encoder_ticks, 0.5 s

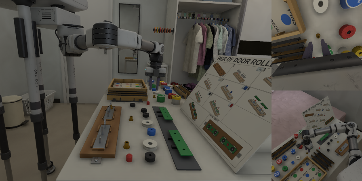R joints 41 97 -94 111 -84 84 -37, 691 113 60, -1 0 -100, 96 27 -1, 28. Torso joints 556. Base. Camera 792 -794 274, -22 94 -25, 97 23 4
2518,3153,980,3309,1089,3004,1632,28,556,0,0,2048

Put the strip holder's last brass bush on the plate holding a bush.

2499,3136,958,3296,1065,2986,1638,28,556,0,0,2048
